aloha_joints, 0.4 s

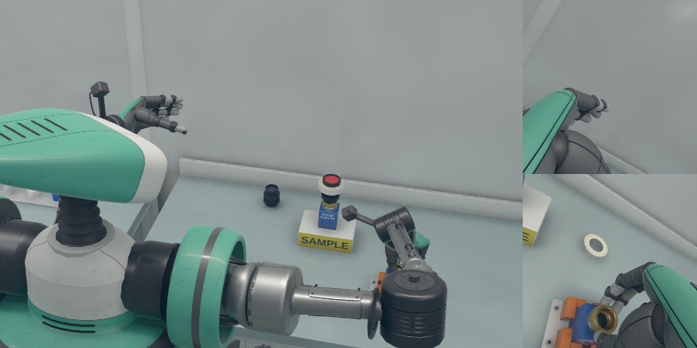R joints 47 100 -57 110 65 -44 47, 450 -498 80, 0 -1 -100, 94 -34 0, 25, tips 14 27 124, 24 68 125, 5 67 125, -10 41 58, -21 40 52. L joints 35 -1 -19 135 14 -81 87, 482 -14 374, 38 -90 -20, -92 -38 -1, 96, tips 15 12 123, 21 -106 124, 4 -106 125, -13 -107 122, -28 -104 102. Torso joints 268. Base. Camera -754 -450 1126, 81 17 -57, 21 -98 1
[0.613, -0.024, -0.335, 2.349, 0.238, -1.408, 1.513, 1.00, 0.015, 0.012, 0.123, 0.021, -0.106, 0.124, 0.004, -0.106, 0.125, -0.013, -0.107, 0.122, -0.028, -0.104, 0.102, 0.818, 1.748, -0.990, 1.923, 1.127, -0.768, 0.814, 0.26, 0.014, 0.027, 0.124, 0.024, 0.068, 0.125, 0.005, 0.067, 0.125, -0.010, 0.041, 0.058, -0.021, 0.040, 0.052, 0.268, 0.000, 0.000, 0.000]

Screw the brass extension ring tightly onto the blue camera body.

[0.612, -0.024, -0.334, 2.349, 0.239, -1.408, 1.512, 1.00, 0.015, 0.012, 0.123, 0.021, -0.106, 0.124, 0.004, -0.106, 0.125, -0.013, -0.107, 0.122, -0.028, -0.104, 0.102, 0.822, 1.714, -0.971, 1.962, 0.979, -0.918, 1.089, 0.28, 0.014, 0.025, 0.124, 0.024, 0.069, 0.125, 0.005, 0.068, 0.125, -0.010, 0.041, 0.057, -0.021, 0.040, 0.053, 0.268, 0.000, 0.000, 0.000]
